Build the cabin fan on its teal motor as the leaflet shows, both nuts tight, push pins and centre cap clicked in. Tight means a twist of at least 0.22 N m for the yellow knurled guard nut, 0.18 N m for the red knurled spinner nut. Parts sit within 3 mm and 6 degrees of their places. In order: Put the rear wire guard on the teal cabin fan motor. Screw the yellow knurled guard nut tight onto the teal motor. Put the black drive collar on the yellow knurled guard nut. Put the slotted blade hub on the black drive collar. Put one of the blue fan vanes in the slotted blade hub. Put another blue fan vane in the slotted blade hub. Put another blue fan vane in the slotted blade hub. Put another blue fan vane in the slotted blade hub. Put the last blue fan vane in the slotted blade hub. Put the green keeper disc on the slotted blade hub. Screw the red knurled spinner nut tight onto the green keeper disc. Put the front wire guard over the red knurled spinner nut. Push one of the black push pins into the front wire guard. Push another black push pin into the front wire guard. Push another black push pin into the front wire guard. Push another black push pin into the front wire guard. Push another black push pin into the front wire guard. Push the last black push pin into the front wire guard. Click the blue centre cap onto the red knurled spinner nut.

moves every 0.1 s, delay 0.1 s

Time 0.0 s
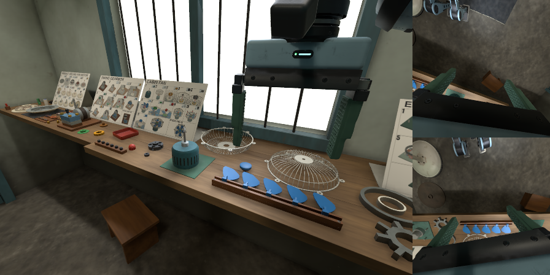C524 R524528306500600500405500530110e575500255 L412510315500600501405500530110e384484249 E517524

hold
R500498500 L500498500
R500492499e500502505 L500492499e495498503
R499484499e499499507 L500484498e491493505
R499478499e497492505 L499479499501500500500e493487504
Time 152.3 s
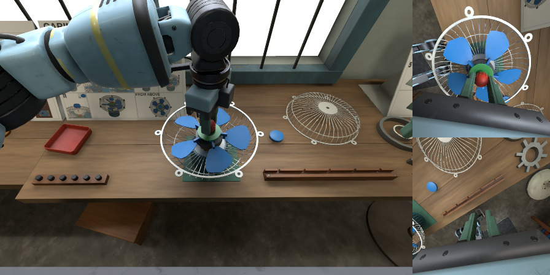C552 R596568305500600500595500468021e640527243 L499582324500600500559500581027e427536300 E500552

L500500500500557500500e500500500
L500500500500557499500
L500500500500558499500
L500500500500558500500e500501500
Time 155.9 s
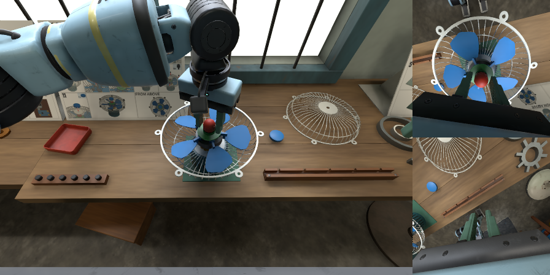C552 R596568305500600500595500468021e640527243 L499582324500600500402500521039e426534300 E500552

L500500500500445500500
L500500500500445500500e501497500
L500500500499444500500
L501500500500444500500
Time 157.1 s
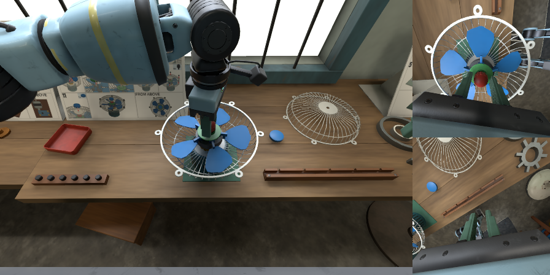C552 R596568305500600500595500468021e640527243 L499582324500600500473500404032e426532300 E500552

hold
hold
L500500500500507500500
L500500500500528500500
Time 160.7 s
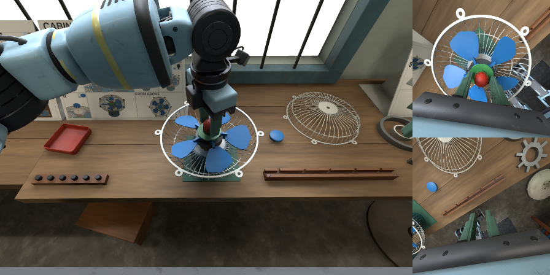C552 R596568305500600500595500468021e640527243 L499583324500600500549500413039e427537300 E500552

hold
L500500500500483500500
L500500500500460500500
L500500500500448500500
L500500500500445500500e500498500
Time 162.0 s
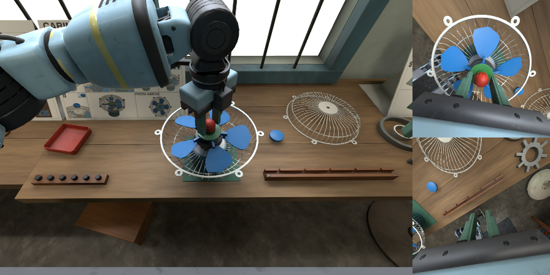C552 R596568305500600500595500468021e640527243 L499583324500600500551500586039e426536300 E500552

L500501499500445501500
L500500499500445500500e500496500
L500500500500445500500
L500500500500445500500
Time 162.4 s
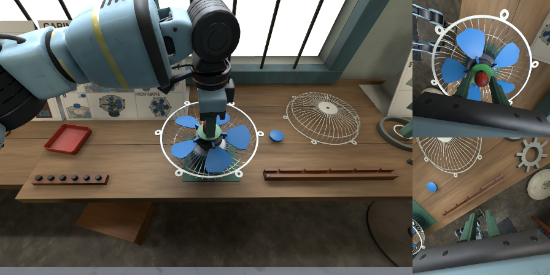C552 R596568305500600500595500468021e640527243 L499583324500600500470500595039e426535300 E500552

L500500500500445500500e500499500
L500500500500445500500
L500500500499445500500e500498500
L500500500499445500500
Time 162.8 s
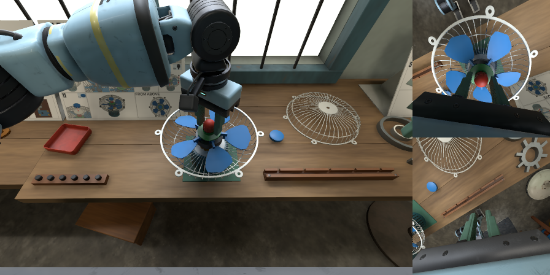C552 R596568305500600500595500468021e640527243 L499583324500600500414500550039e426535300 E500552

L500500500500445500500
L500500500500444500500e500497500
L500500500500445500500
L500499500500444500500e501495500
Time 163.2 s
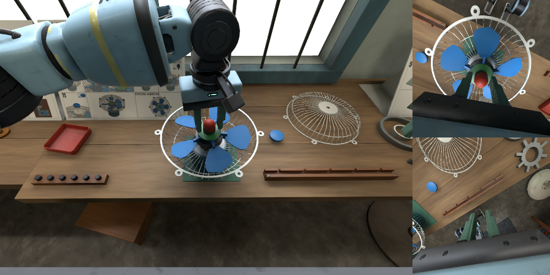C552 R596567305500600500595500468021e640527243 L499582324500600500409500459039e426534300 E500552

L500500500500445500500
L500500500500446500500
L500501500500461500500
L500500500500484500500
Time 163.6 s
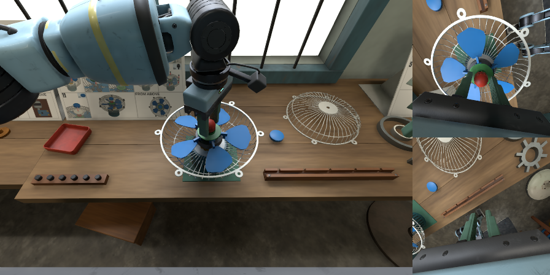C552 R596568305500600500595500468021e640527243 L499582324500600500460500408039e426533300 E500552

hold
hold
L500500500500500500461
hold
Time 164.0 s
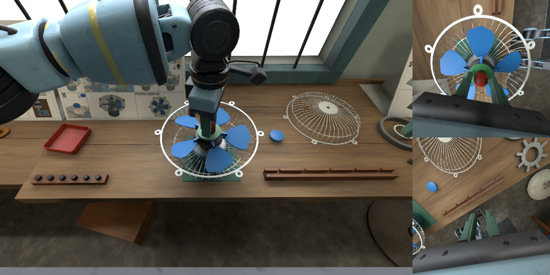C552 R596568305500600500595500468021e640527243 L499582324500600500473500404039e426533300 E500552

hold
hold
L500500500500507500500e502495500
L500500499500528500500
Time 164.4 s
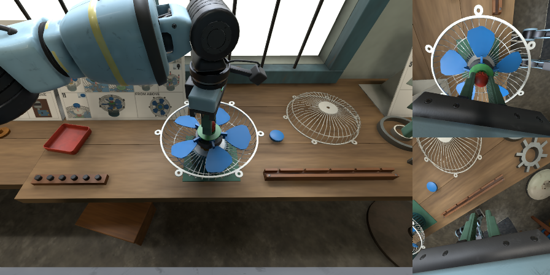C552 R596568305500600500595500468021e640527243 L499582324500600500474500403027e426533300 E500552

L500500499500547500500
L500500499500555500500
L500500499500556500500e500501500
L500500499500555500500
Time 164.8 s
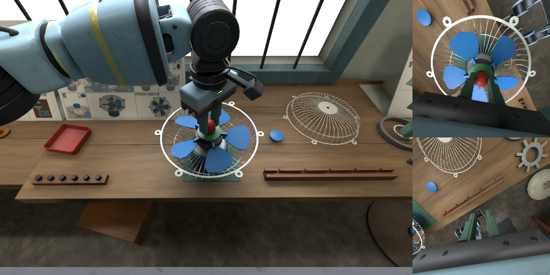C552 R596568305500600500595500468021e640527243 L499583324500600500424500436027e426534300 E500552

L500500499500556500500
L500500499500556500500
L500500499500555500500e500501500
L500500499500556500500
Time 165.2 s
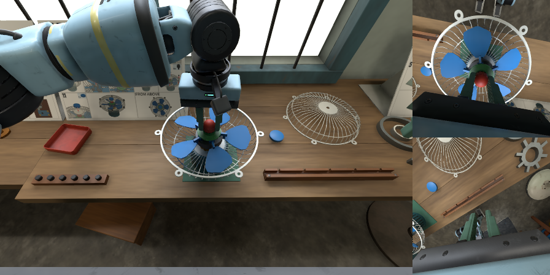C552 R596568305500600500595500468021e640527243 L499583324500600500401500514027e427535300 E500552

L500500499500555500500
L499500499500556500500e499502500
L499500499500556499500
L500500500500555499500e500499500
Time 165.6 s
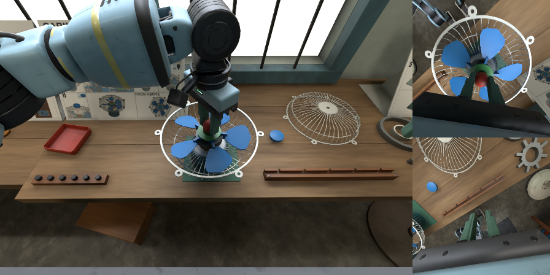C552 R596568305500600500595500468021e640527243 L499583324500600500446500584027e427536300 E500552

L500500500500556500500
L500500500500556500500
L499500500500555500500
L499500500500555499500e498501500
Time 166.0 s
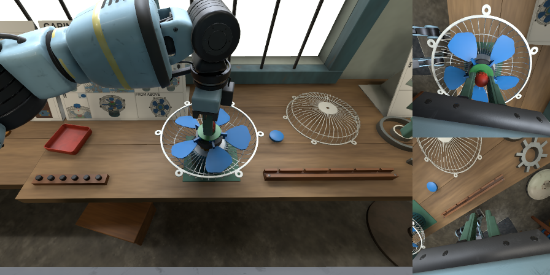C552 R596568305500600500595500468021e640527243 L499583324500600500527500596027e427537300 E500552

L500500500500555499500
L500500500500555500500
L500500500500556500500e500500500
L500500500500555499500
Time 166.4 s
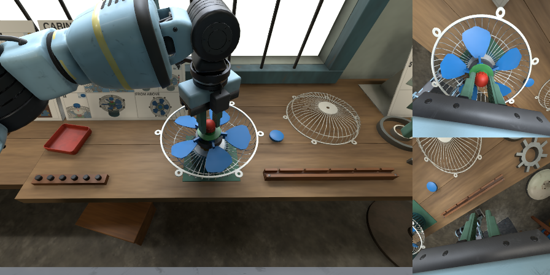C552 R596568305500600500595500468021e640527243 L499583324500600500590500544027e427537300 E500552

L500500500500556499500
L500500500500555499500e500500500
L500500500500555499500
L500500500500556499500
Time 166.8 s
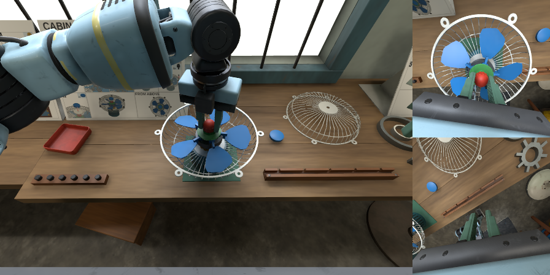C552 R596568305500600500595500468021e640527243 L499583324499600500593500462027e427537300 E500552

L500500500500549499500e499500500
L500500500500527499500
hold
hold
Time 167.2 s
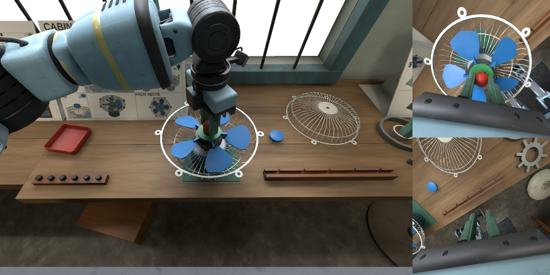C552 R596568305500600500595500468021e640527243 L499583324500600500549500413027e427538301 E500552

L500500500500500500512
hold
hold
hold
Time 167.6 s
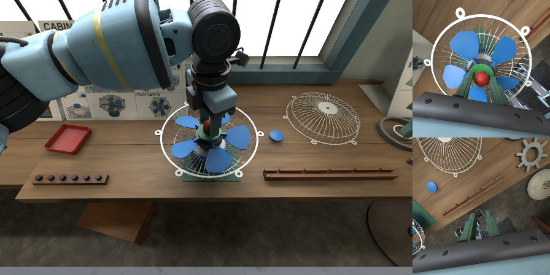C552 R596568305500600500595500468021e640527243 L499583324500600500549501413039e427537300 E500552

hold
L500500500499483500500
L500500500499460500500
L500500500500448500500e499499500
L500500500500444500500
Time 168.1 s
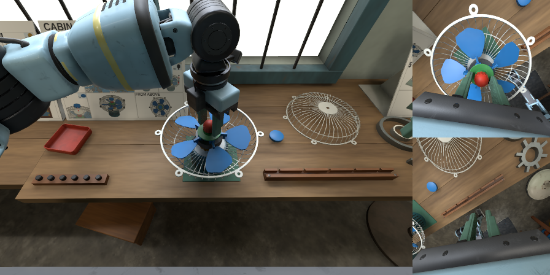C552 R596568305500600500595500468021e640527243 L499583324500600499579500439039e427538300 E500552

L500500500500444500500
L500500500500444500500e500497500
L500500500500444501500
L500500500500444501500
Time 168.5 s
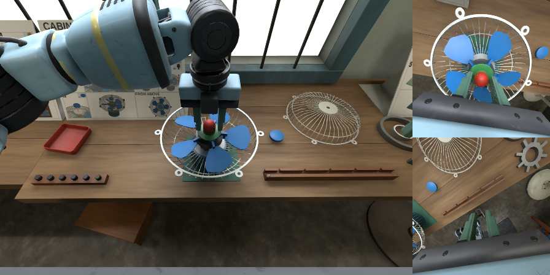C552 R596568305500600500595500468021e640527243 L499583324500600500598500519039e427537300 E500552

L500500500500444500500e500498500
L499500500500444500500
L499500500500444500500
L500500499499444500500e500498500
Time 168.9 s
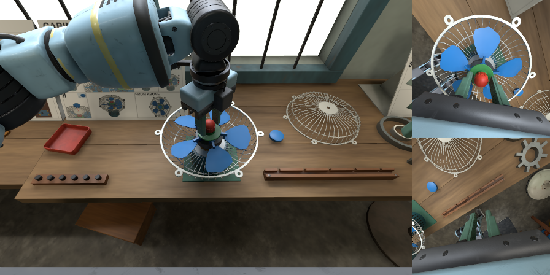C552 R596568305500600500595500468021e640527243 L499583324500600500558500581039e426536300 E500552

L500500500499445500500
L500500500500444500500
L500500500500444500500e500498500
L500500500500445501500
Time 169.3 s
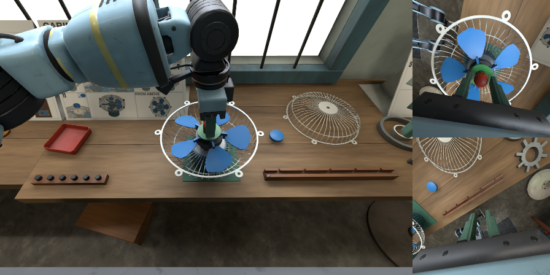C552 R596568305500600500595500468021e640527243 L499583324500600500466500594039e426536300 E500552

L500500500500445501500
L501500499500444500500e501497500
L501500500500444500500
L500500500500444500500
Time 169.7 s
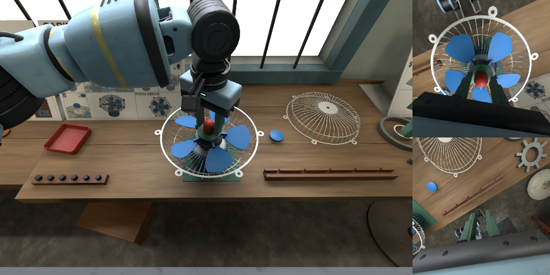C552 R596568305500600500595500468021e640527243 L499583324500600500411500547039e426535300 E500552

L500501500500444500500e500498500
L500500500500445500500
L500499500500461500500
L500499500500483499500
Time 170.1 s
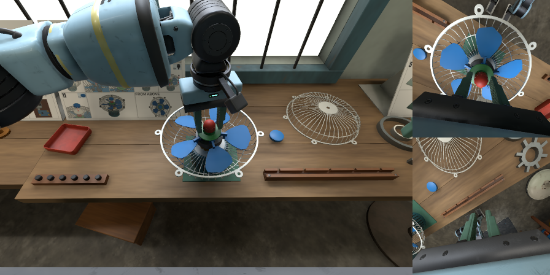C552 R596568305500600500595500468021e640527243 L499583324500600500410500457039e427534300 E500552

L500500500
hold
L500500500500501500461
hold
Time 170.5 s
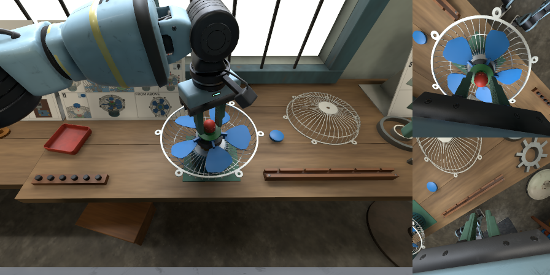C552 R596568305500600500595500468021e640527243 L499583324501600500413500450039e426534300 E500552

hold
hold
hold
L500500500500517500500e501497500
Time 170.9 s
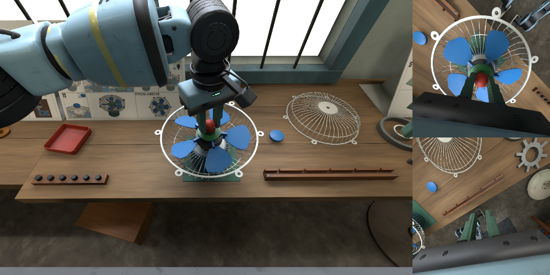C552 R596568305500600500595500468021e640527243 L499583324501600500413500451027e426534300 E500552

L499500500500541500500
L499500500500554500500
L499500500500557500500
L499500500500558500500e500501500
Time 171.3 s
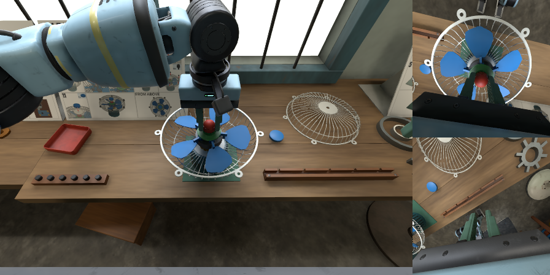C552 R596568305500600500595500468021e640527243 L499583324500600500401500511027e426535300 E500552

L500500500500557500500
L500500500500557500500
L500500500500558500500e500501500
L500500500500558500500
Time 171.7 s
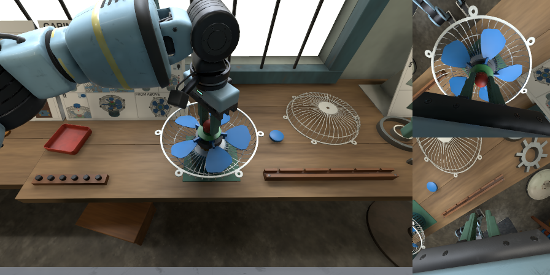C552 R596568305500600500595500468021e640527243 L499583324500600499444500583027e427536300 E500552

L500500500500558499500e500499500
L500500500500558499500
L500500500500558499500
L500500500500557499500
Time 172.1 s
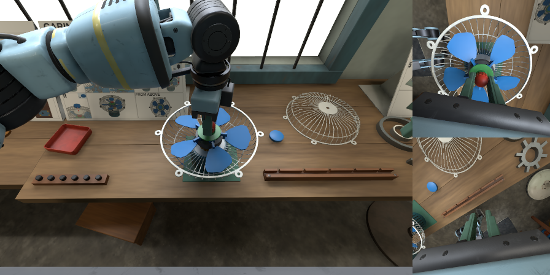C552 R596568305500600500595500468021e640527243 L499583324499600500529500596027e427536300 E500552

L500500500500558499500e499499500
L500500500500558499500
L500500500500557499500
L500500500500546499500
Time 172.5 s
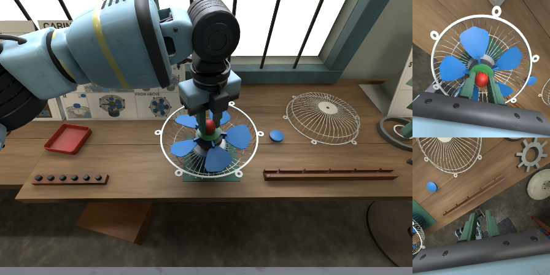C552 R596568305500600500595500468021e640527243 L499583324500600500592501539027e427537300 E500552

L500500500500531499500
L500500500500521500500
L500500500500515500500
L500500500500509500500
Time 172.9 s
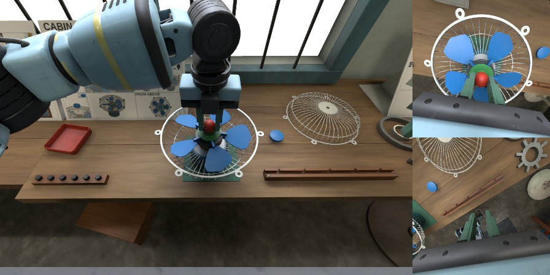C552 R596568305500600500595500468021e640527243 L499583324499600500600501494027e427538301 E500552

hold
hold
L500500500500501500517
hold
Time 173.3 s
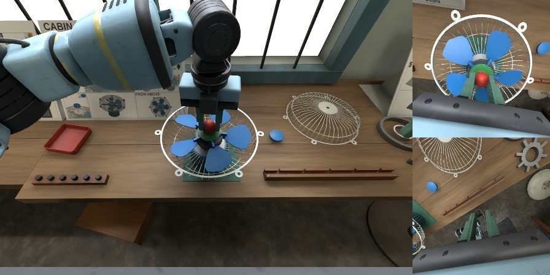C552 R596568305500600500595500468021e640527243 L499583324499600500600501491034e427538300 E500552

hold
hold
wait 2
L500492500e498492499
L499483500
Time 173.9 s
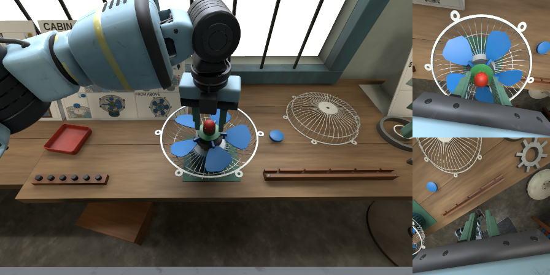C552 R596568305500600500595500468021e640527243 L499583324499600500600501490044e427537300 E500552

L497477500500498500500
L494476500500494500500
L483479500500484500500
L472485498500473500500
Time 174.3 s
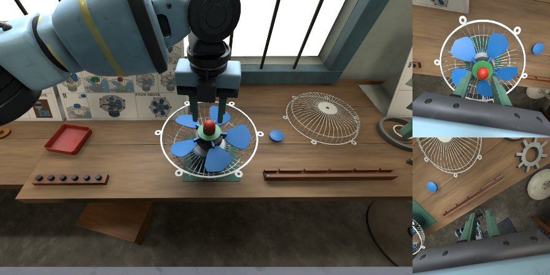C552 R596568305500600500595500468021e640527243 L497573324500600500600500498044e424532300 E500552

L459492498500462500500e462493492
L450495498500454500500
L446496497499450500500
L447496497499449500500
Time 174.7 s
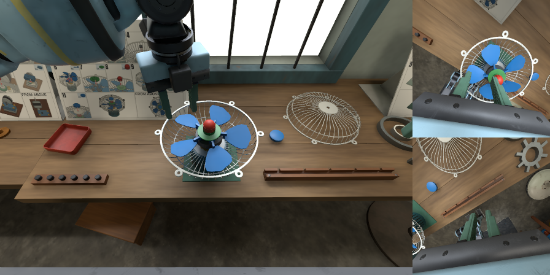C552 R596568305500600500595500468021e640527243 L478569323500600500583500556044e405530295 E500552

L448497497499451500500e457496479
L451497497500453501500
L461497498500463501500
L474499499499475500500
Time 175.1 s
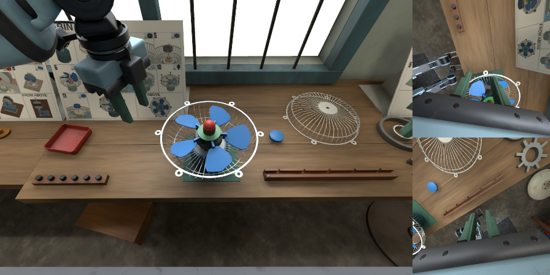C552 R596568305500600500595500468021e640527243 L458568322500600500532500595044e391529287 E500552

L487499500499487500500
hold
hold
L500500500
